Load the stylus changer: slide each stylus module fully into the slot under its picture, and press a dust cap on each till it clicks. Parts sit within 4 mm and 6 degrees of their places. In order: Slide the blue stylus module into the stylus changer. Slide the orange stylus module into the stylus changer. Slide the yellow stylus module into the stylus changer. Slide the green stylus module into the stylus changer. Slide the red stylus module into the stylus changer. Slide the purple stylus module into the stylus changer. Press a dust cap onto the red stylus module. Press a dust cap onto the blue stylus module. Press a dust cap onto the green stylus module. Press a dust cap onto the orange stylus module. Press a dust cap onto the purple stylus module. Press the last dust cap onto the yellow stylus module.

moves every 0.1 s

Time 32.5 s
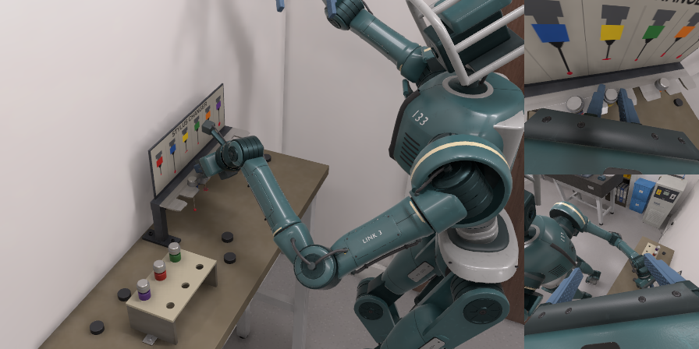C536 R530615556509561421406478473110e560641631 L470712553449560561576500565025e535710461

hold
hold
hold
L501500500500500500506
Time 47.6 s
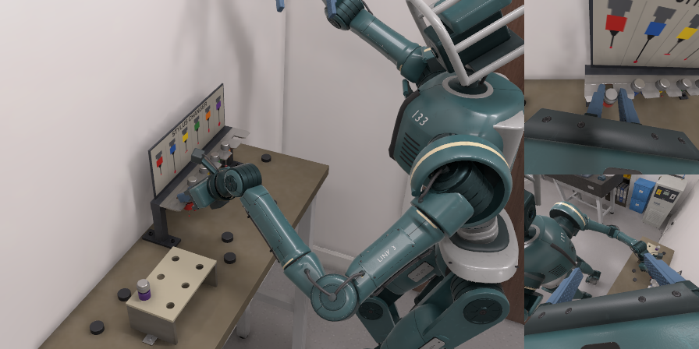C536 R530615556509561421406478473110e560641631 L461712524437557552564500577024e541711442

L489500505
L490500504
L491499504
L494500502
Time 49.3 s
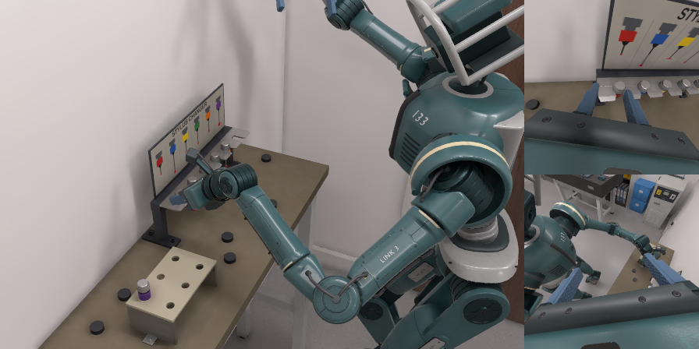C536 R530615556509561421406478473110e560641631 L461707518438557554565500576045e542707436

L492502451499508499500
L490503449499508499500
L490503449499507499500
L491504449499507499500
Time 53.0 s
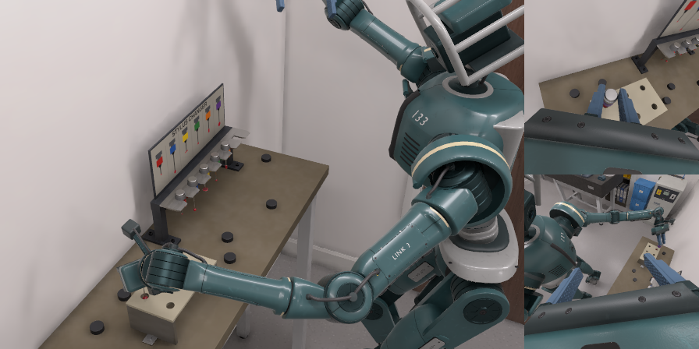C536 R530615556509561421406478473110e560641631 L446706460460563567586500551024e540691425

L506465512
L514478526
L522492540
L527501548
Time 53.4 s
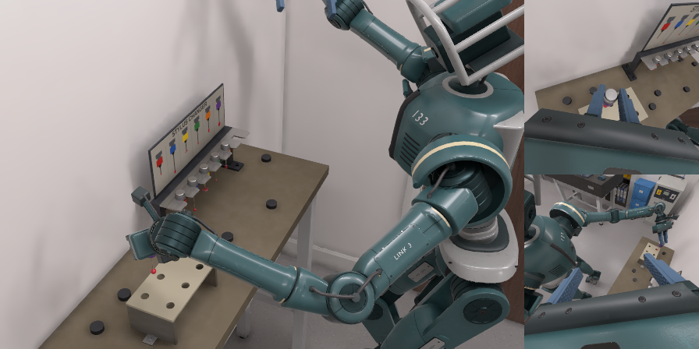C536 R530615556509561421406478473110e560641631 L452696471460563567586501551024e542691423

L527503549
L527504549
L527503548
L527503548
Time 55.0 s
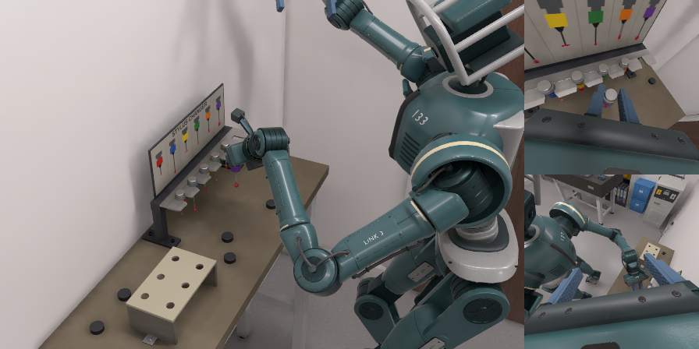C536 R530615556509561421406478473110e560641631 L490706557461563567586500550024e534707457

L516509553
L516509552
L515509549
L512507540
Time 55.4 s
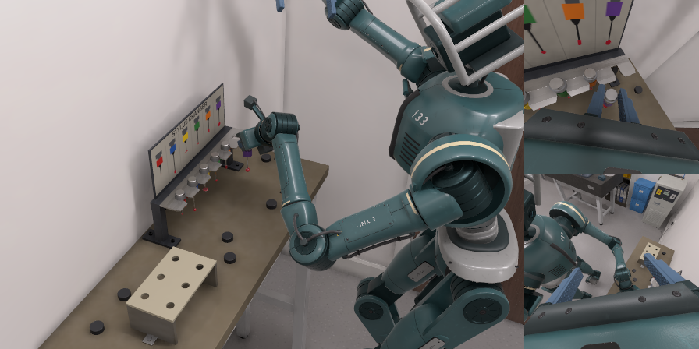C536 R530615556509561421406478473110e560641631 L496710577461563567586500550024e533708476

L509505529
L504503514
L501501504
hold
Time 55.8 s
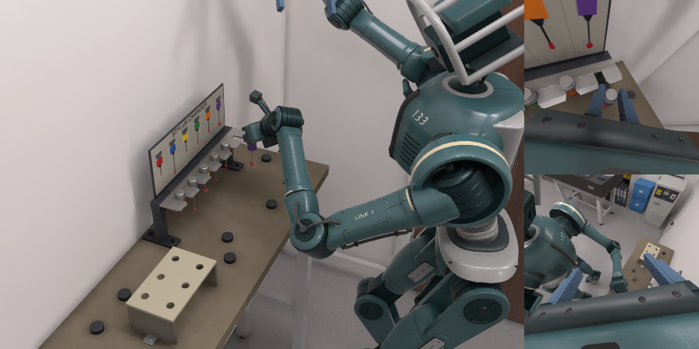C536 R530615556509561421406478473110e560641631 L499712587461563567586500551024e534708482

hold
L495500502
L490500504
L488499505
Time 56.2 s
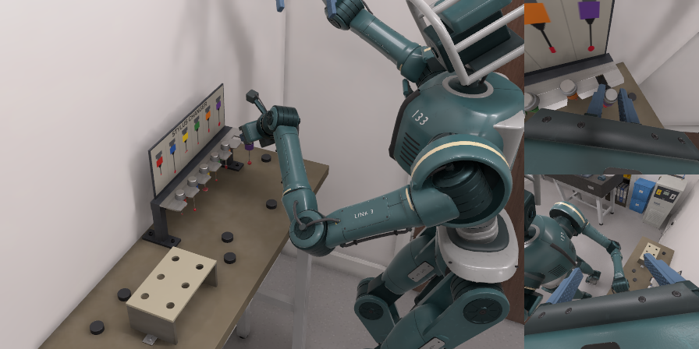C536 R530615556509561421406478473110e560641631 L497712588461563567586500550024e533707483

L488499505
L489500505
L490500505
L489500505
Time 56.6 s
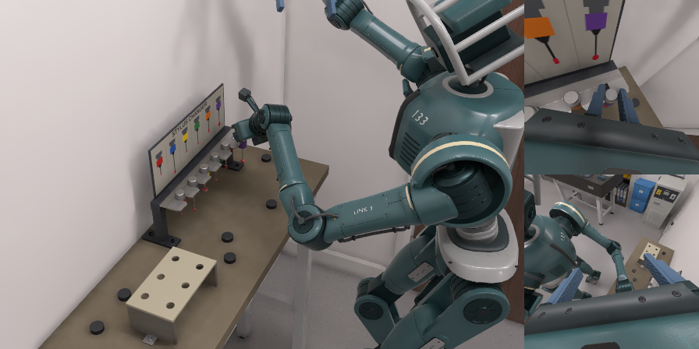C536 R530615556509561421406478473110e560641631 L492712591461563567586500550024e533705486

L489500504
L489500504
L491500504
L494500503
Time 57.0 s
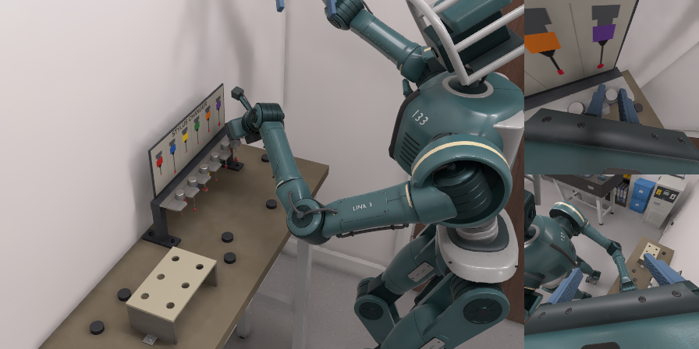C536 R530615556509561421406478473110e560641631 L488712592461563567586500550024e532703488

hold
hold
hold
L499500500501500501514
hold
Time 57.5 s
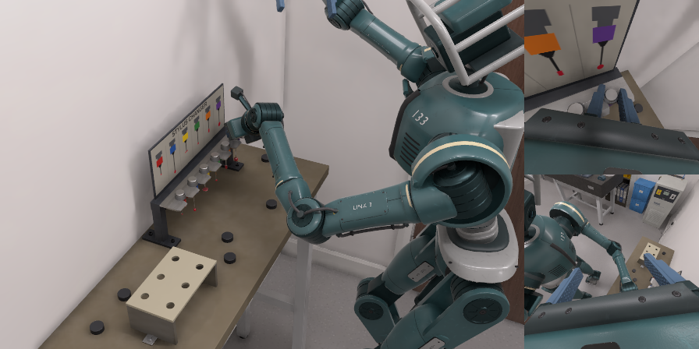C536 R530615556509561421406478473110e560641631 L488712593461562568586500550029e532703488

L499500500500500500500
hold
L502496496500500500510
L507490490
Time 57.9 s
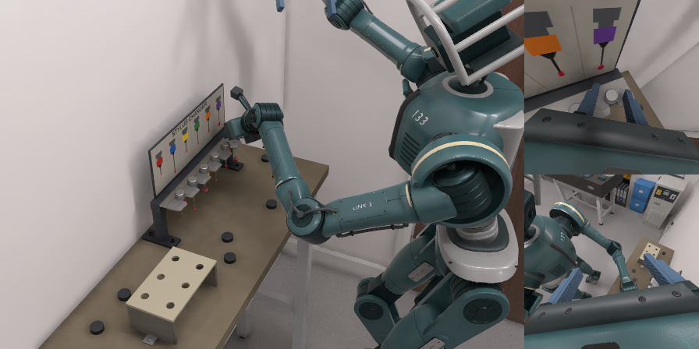C536 R530615556509561421406478473110e560641631 L488711592461562568586500550047e532703488

L510484483
L512480478501500500500
L513479471502500501500
L514480464502501501500e500508470
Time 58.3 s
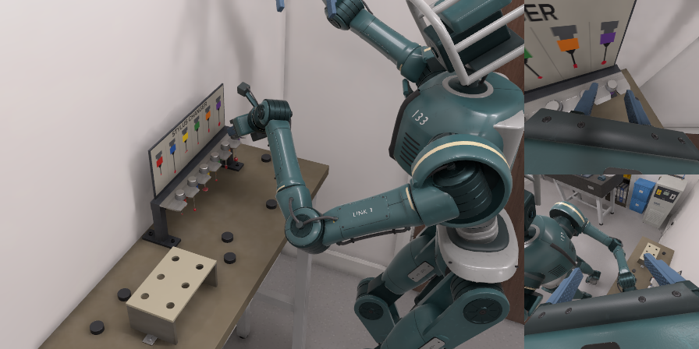C536 R530615556509561421406478473110e560641631 L492704584460561568586500550048e531703479

L515484460502501501500e502509466
L515489459502501501500
L514493463502501501500
L511497472502500501500
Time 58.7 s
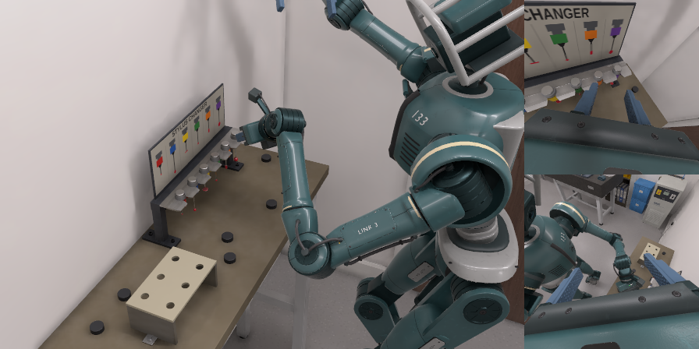C536 R530615556509561421406478473110e560641631 L499698566460558571587500549048e532707464

L507499483
L503500493
hold
hold
hold
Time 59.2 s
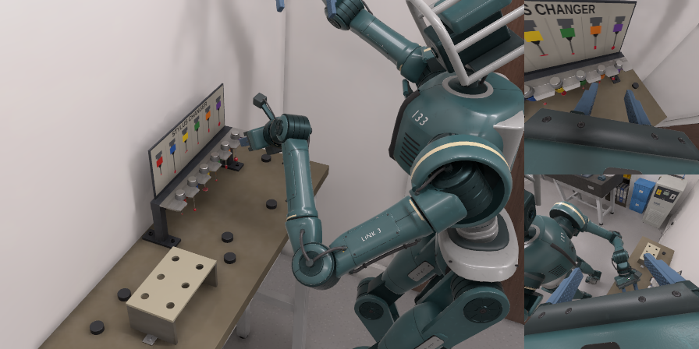C536 R530615556509561421406478473110e560641631 L501698561459557572587500550048e533708460

B499502498
B499506494
B498511489
B497515485
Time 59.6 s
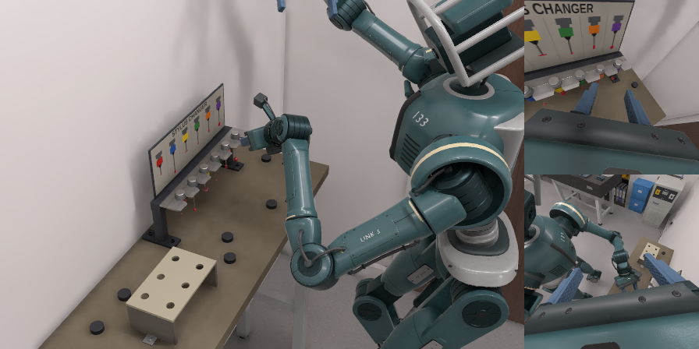C536 R531615555508561421406478474110e562641629 L502698561461557572588500548048e532708459

B495519481
B495522477
B495526473
B494529470
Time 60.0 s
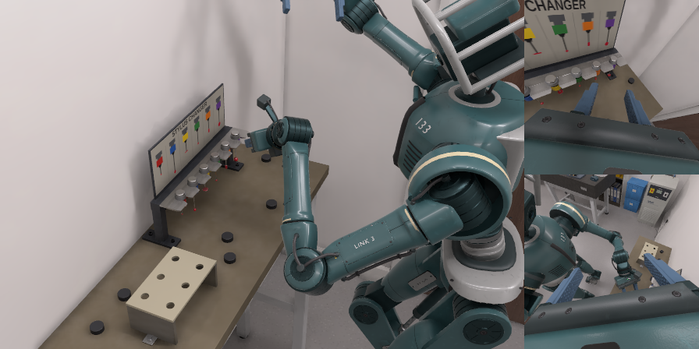C536 R534615552502561420404478480110e569641623 L505697560465557575591500542048e529708456

B493532467
B493534464
B493536462
B493538461
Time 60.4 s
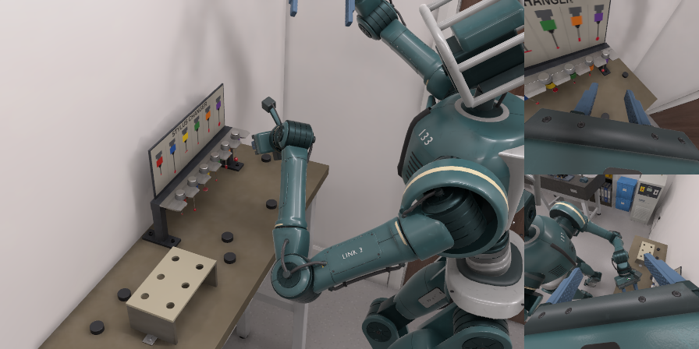C536 R537615546494561421403478491110e580641614 L510698557473557578595500532048e523708451

B492539461
B492539460
B492539460
B493538460
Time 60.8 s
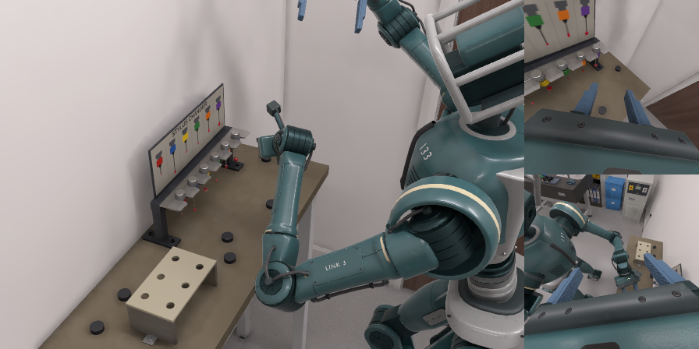C536 R541615538485561422402478502110e591641600 L514697552483557580598500521048e515708446

B493537462
B493536463
B493534465
B493531468
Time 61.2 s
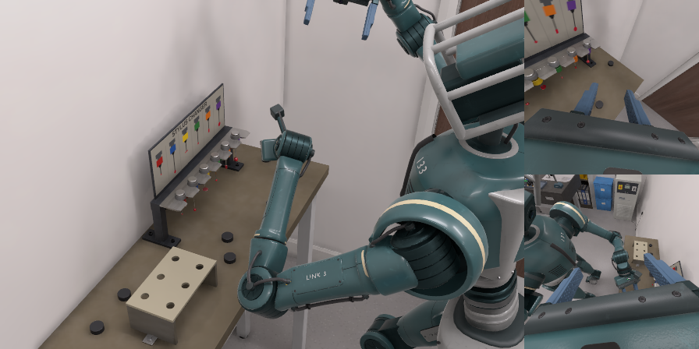C536 R543615532477561424403478512110e600641587 L518698549491557582599500511048e507708442

B494528471
B495525474
B496521478
B496518482
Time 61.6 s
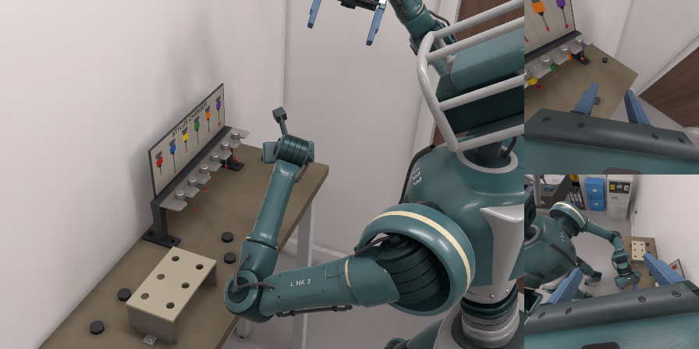C536 R544615526470561426405478521110e606641578 L521698545498557582600500502048e501708440

B497514486
B498509490
B499505495
hold
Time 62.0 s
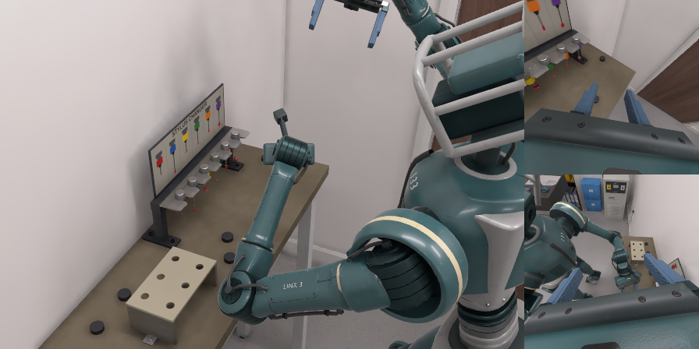C536 R544615524468561427405478524110e608641574 L522698543501557582600500499048e499708440

hold
hold
hold
L490502490500499500500
L478505479500497500500
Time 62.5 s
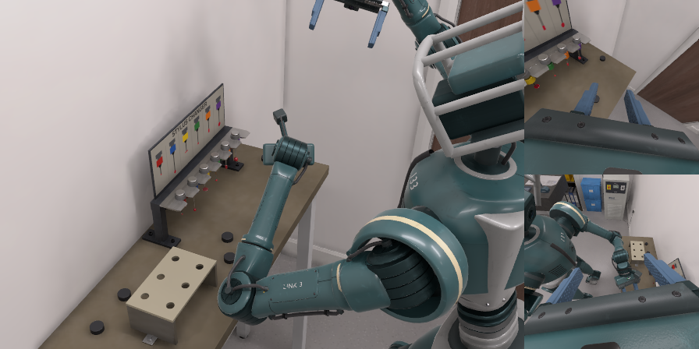C536 R544615524468561427405478524110e608641574 L522698543501557582600500499048e498708438

L467507469500495500500
L462509464500494500500
L459509461500494500500
L458510461500494500500
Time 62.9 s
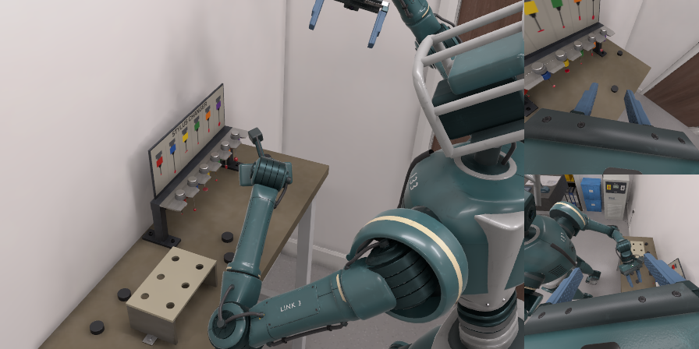C536 R544615524468561427405478524110e608641573 L505701527494557582600500508048e495709419

L458509461500494500500
L458510461500494500500
L459509461500494501500
L459509460499494501500
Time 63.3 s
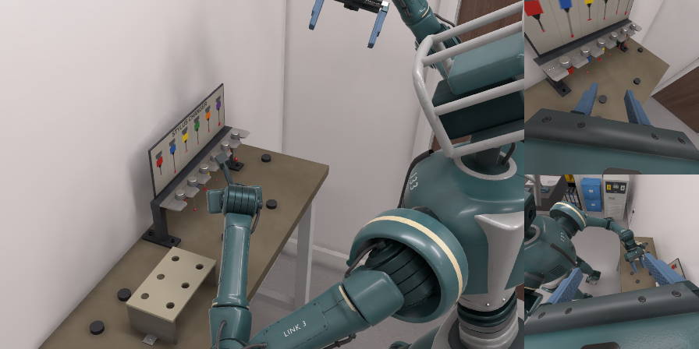C536 R544615524468561427405478524110e608641573 L489705513488557581599500515048e496707398

L459509460499494500500
L458510461500494500500
L458510461500494500500
L459509460500494500500
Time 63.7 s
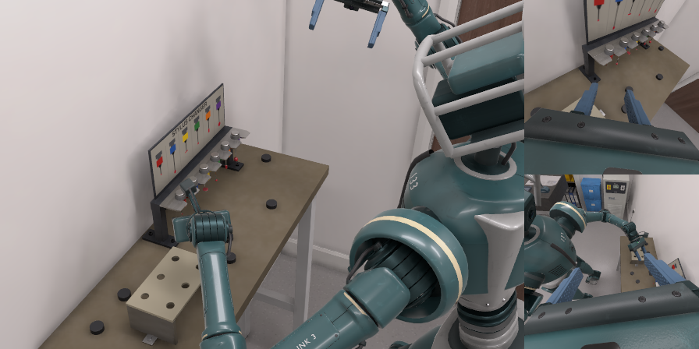C536 R544615524468561427405478524110e608641573 L470710494480557580597500525048e499700380

L459509460500494500500
L458509461500494500500
L458510461499494500500
L459510460499494501500
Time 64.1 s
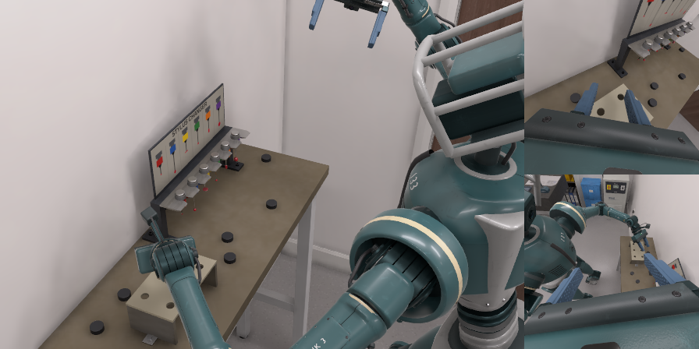C536 R544615524468561427405478524110e608641573 L452713477473557577594500533048e503692369

L459509460500494501500
L459509460500494500500
L460511461500494500500
L461515462500494500500
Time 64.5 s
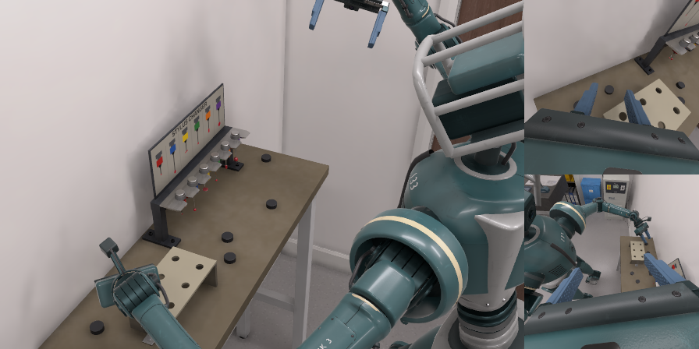C536 R544615524468561427405478524110e608641573 L437717462467557575592500540048e505688365

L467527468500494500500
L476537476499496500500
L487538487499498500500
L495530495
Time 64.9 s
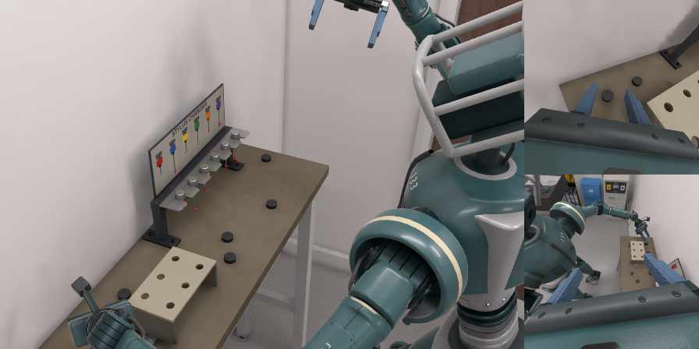C536 R544615524468561427405478524110e608641573 L423731449462557573589500546048e506694367

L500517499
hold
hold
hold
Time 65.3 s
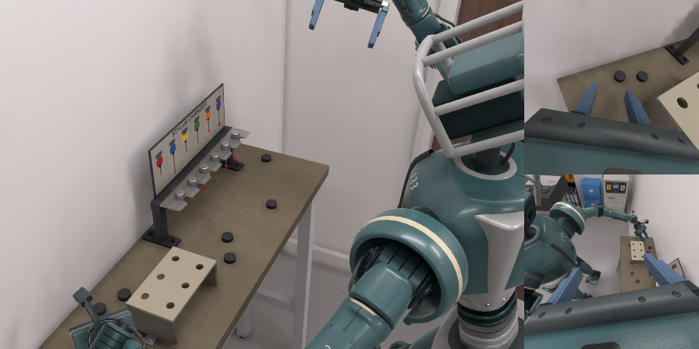C536 R544615524468561427405478524110e608641573 L423735449462557572588500547048e507697368

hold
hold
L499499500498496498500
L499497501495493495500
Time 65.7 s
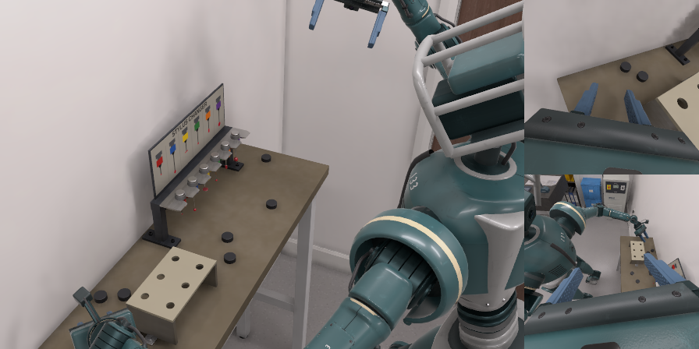C536 R544615524468561427405478524110e608641573 L423735449461558572588500547048e506696367

L499496503493490493500
L499496506491488491500
L498497510490486491500
L498498515490486491500
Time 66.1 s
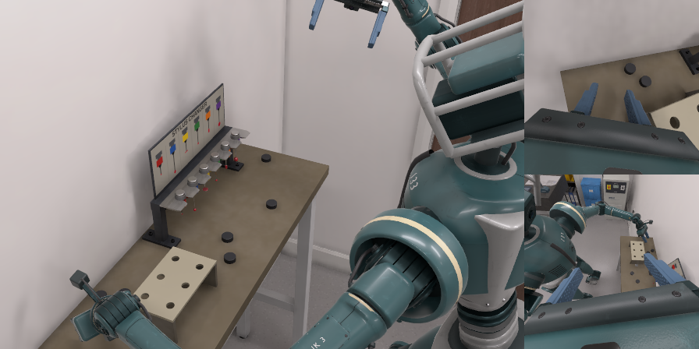C536 R544615524468561427405478524110e608641573 L423733452458571556578497562048e502692371

L498500520491486491500
L497500524491486491500
L497501528491486491500
L498501530491486491500
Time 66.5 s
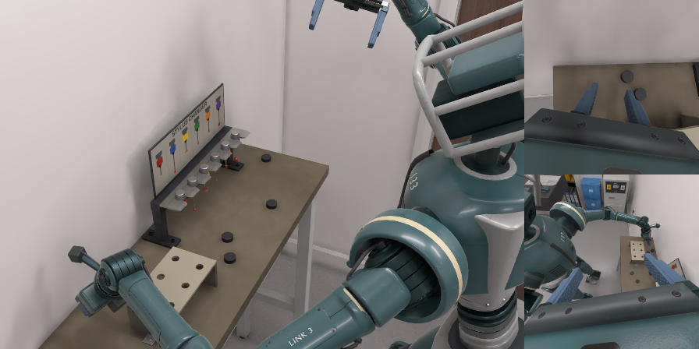C536 R544615524468561427405478524110e608641573 L421734462459583537563497577048e495697386

L499501524492489493500
L499500515494492495500
L500500506
L500500502499499499500
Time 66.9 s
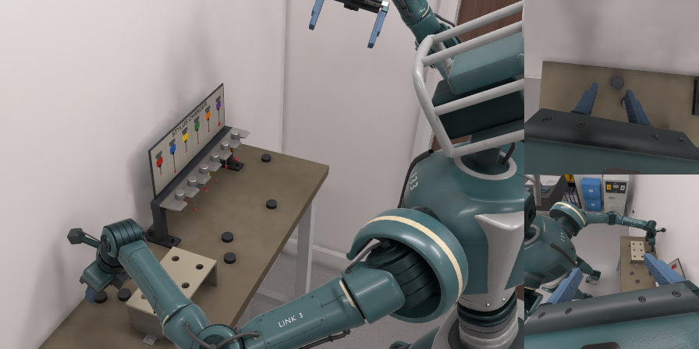C536 R544615524468561427405478524110e608641573 L421734469462589524553500585048e491697399

hold
L500500500
L500500500501500501500
L500500504502500503500
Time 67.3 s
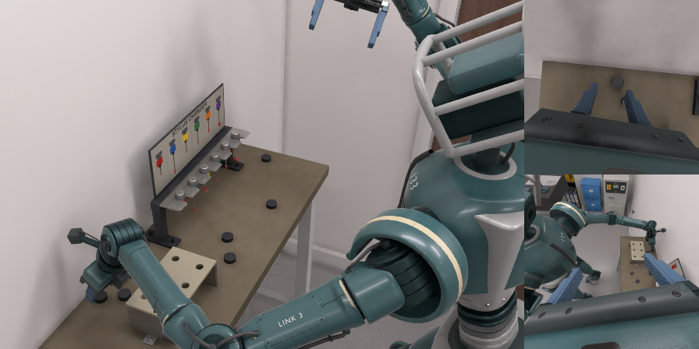C536 R544615524468561427405478524110e608641573 L421734469462589524553500585048e491697399

L500501509503500505500
L500501511504500506500
L500500509504500506500
L500500505
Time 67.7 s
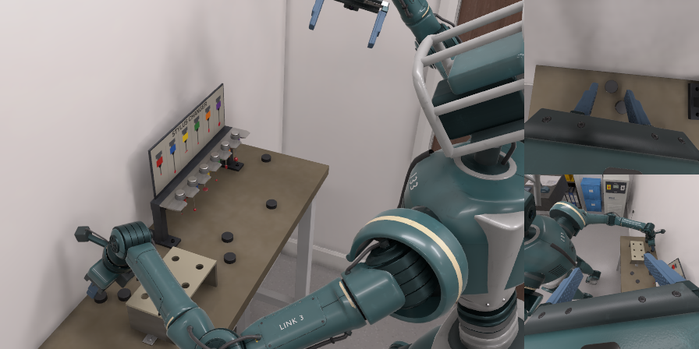C536 R544615524468561427405478524110e608641573 L421734472456585528553500585048e492699398

hold
hold
hold
L496507502
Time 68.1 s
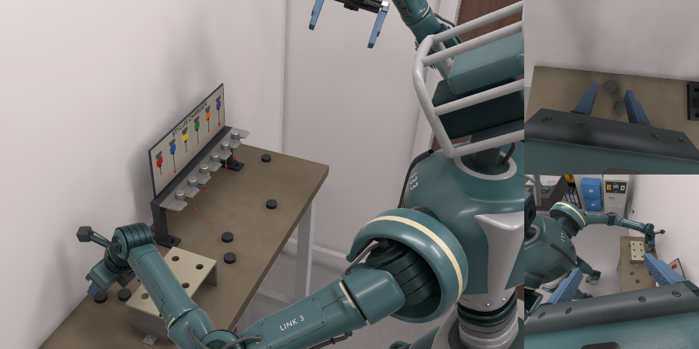C536 R544615524468561427405478524110e608641573 L421734473454584529553500585048e492700398

L493515504
L492519504
L493518503
L496516502
